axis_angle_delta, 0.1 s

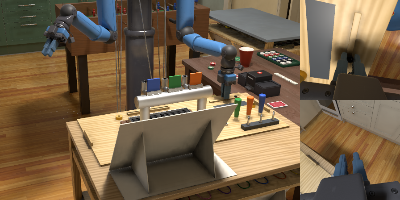R 392 -478 302, 63 -45 -64, -58 -81 0, 16. L 366 363 34, 0 0 -100, -98 -22 0, 15. Base. Camera 2126 -322 838, -90 15 -41, 17 99 1

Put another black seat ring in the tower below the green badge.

right position: 0.0 0.0 0.0
left position: 0.3 -0.5 1.4; rotation: 0.03 -0.05 1.00 1.0; gripper: 0.0
base: 0.0 0.0 0.0
